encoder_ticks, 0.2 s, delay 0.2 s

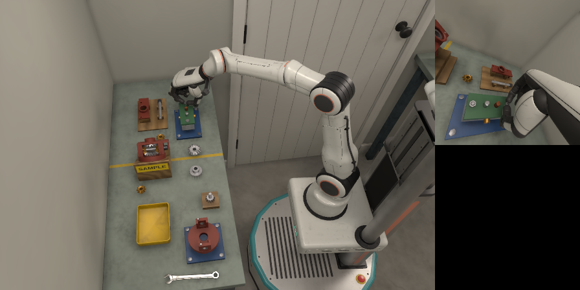R joints 41 13 96 11 40 -42, 597 -375 73, 5 -1 -100, 92 -39 5, 0, tips 25 52 154, 26 81 156, 9 62 101, -14 57 89, -30 56 81. Torso joints 349. Base. Camera 503 617 1147, -2 -59 -81, -100 4 0
2513,2199,3137,2169,2505,1575,0,25,52,154,26,81,156,9,62,101,-14,57,89,-30,56,81,349,0,0,2048

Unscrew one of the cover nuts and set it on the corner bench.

2571,2274,3036,2307,2724,1114,0,25,58,152,27,75,154,9,62,93,-14,58,82,-30,58,75,349,0,0,2048
